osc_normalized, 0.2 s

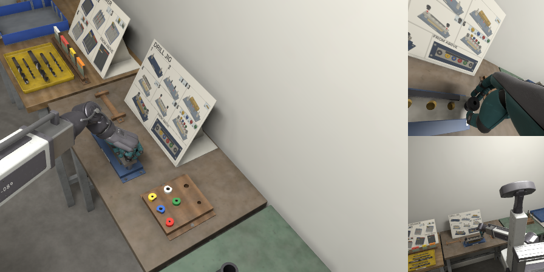R 574 310 91, -1 -1 -100, 93 -37 -1, 31, tips 14 24 122, 24 70 123, 6 70 123, -7 29 65, -17 31 57. Base. Camera 361 -523 1093, 36 59 -72, 89 -44 9

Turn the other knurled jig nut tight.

[-0.003, 0.002, 0.001, -0.002, -0.002, 0.663, 0.29, 0.009, -0.009, 0.002, 0.000, 0.008, 0.000, 0.000, 0.000, 0.000, -0.006, 0.000, 0.025, -0.008, 0.004, 0.033, 0.000, 0.000, 0.000]
